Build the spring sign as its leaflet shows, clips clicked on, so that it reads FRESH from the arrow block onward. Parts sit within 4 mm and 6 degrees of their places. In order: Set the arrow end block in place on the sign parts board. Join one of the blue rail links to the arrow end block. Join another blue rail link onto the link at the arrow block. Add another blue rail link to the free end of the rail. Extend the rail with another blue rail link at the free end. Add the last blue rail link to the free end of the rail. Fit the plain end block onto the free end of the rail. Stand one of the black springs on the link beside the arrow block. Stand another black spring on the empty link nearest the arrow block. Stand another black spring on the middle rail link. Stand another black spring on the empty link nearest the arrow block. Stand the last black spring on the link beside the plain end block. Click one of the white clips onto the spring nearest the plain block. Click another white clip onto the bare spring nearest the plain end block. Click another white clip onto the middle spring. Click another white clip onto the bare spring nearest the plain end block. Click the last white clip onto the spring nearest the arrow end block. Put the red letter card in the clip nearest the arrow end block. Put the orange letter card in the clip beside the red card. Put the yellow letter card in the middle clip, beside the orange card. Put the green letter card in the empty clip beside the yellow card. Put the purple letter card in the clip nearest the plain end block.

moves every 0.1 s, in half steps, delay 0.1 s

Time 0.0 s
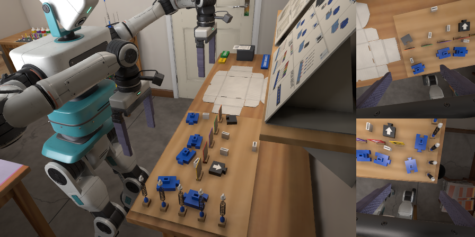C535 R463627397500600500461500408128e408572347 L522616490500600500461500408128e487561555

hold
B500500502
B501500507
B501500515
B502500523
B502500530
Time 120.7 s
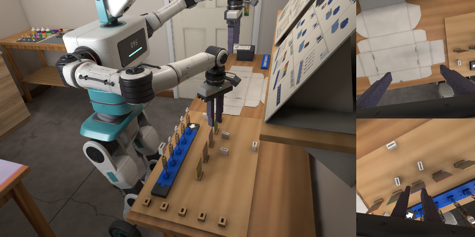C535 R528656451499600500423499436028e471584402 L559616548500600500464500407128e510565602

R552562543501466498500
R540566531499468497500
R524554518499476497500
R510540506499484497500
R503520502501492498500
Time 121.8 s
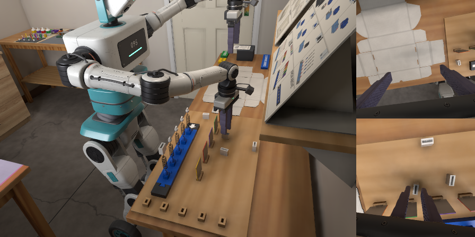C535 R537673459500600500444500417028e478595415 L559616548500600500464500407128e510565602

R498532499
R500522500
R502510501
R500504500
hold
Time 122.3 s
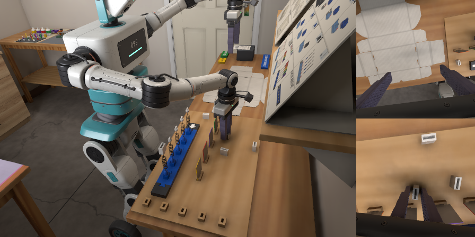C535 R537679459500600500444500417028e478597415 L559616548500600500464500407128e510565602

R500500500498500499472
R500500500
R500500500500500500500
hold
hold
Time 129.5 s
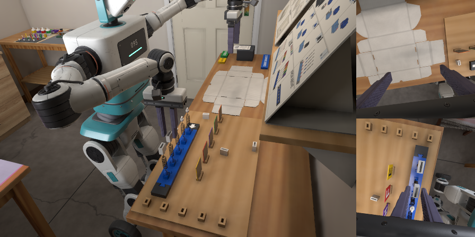C535 R484640420500600499404500526028e427578371 L559615548500600500464500407128e510565602

R535464511500468500500e533476514
R552480513500466500500
R560496515500466500500
R562510516500464500500
R562518516500464500500
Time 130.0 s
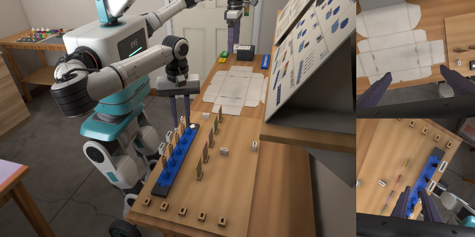C535 R498636424500600499400500494028e440575376 L559616548500600500464500407128e510565602

R559522517501466498500
R557526516501466498500
R556530515501466498500
R556534515500464500500
R554536514500464500500
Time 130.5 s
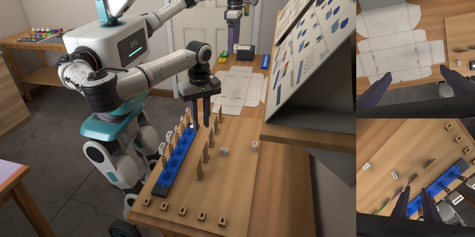C535 R514644428499600500408499461028e453579384 L559616548500600500464500407128e510565602

R552536513501466498500
R550540512499466497500
R546544512499464497500
R542548512501464498500
R535552511501466498500
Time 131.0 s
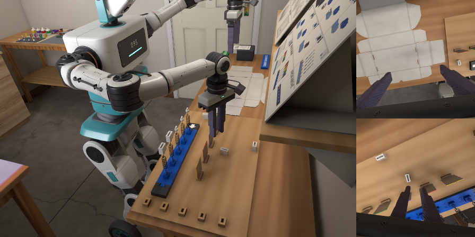C535 R527655432500600500427500432028e463585392 L559616548500600500464500407128e510565602

R530556508500466500500
R522556506500468500500
R516554504499470497500
R508542502499476497500
R502528501500484500500
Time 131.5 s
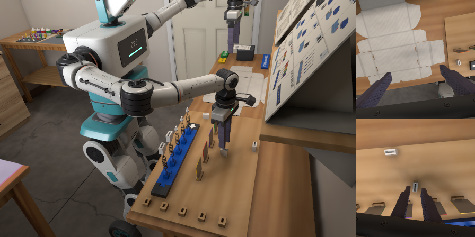C535 R532670433500600500449500414028e467592397 L559616548500600500464500407128e510565602

R501512498
hold
R500500500
hold
R500502500
R500512500501498498500
R499524502
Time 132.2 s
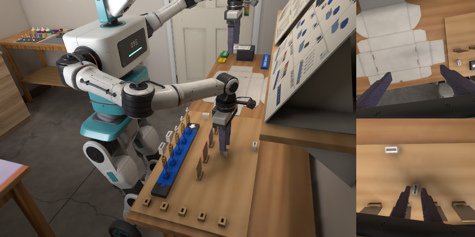C535 R533672433500600500452500412028e467594397 L559616548500600500464500407128e510565602

R499532502
R502532501
R502522501
R500512500
hold
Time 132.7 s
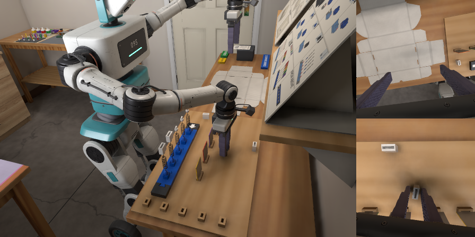C535 R533679434500600500453500412028e468597398 L559616548500600500464500407128e510565602

hold
R500500500500500500472
hold
hold
hold
hold
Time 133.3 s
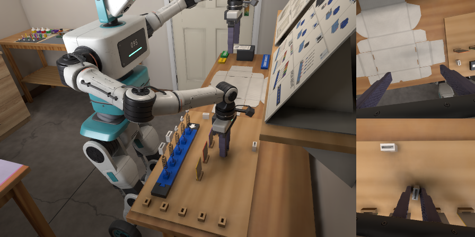C535 R532680434500600500453500412014e468597398 L559616548500600500464500407128e510565602

hold
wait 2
R500486500500502500500
R498470499500506500500
R496458500500518500500
R491452500500528500500e498470492
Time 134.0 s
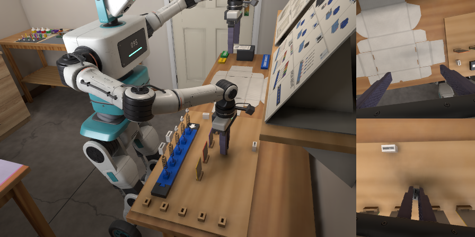C535 R532675434501600500449500414013e467594397 L559616548500600500464500407128e510565602

R485450498499532502500
R479448497500534500500
R471450498500534500500
R465454497500534500500
R463456497501536503500
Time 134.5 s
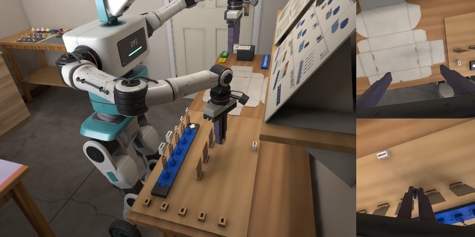C535 R526661433501600500425501434013e462587391 L559616548500600500464500407128e510565603

R460460498501536503500
R456462496500534500500
R454466497500534500500
R452466496501536503500
R452468496501536503500
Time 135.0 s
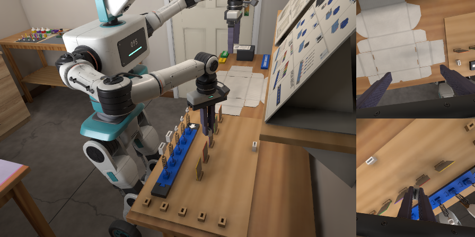C535 R514650432501600499407501463013e455581384 L559616548500600500464500407128e510565603

R452470496500536500500
R450472495500534500500
R449472497502534501500e463482479
R449472497501536503500e466478483
R447474496499536502500
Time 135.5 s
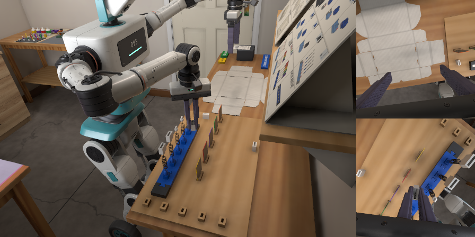C535 R500642431501600500400501497013e445577378 L559616548500600500464500407128e510565602

R447476496499534502500
R450488495502532501500
R456502496502530501500
R471512498499524502500
R488516500499516502500
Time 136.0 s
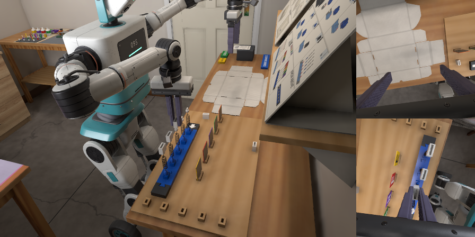C535 R487639430500600500404501528013e436576374 L559615548500600500464500407128e510565602

R497512501
hold
hold
hold
R505502512
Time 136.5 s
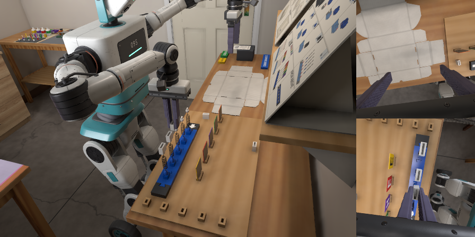C535 R486641430500600500405500532013e436576374 L559616548500600500464500407128e510565602

R508504523
R509506525498502499500
R507506520
R503508511
R501508503
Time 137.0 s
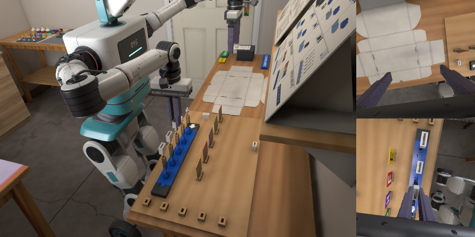C535 R488642435500600499406501533013e441576377 L559616548500600500464500407128e510565602

R500512500
R500514500
R500512500
R500508500
hold
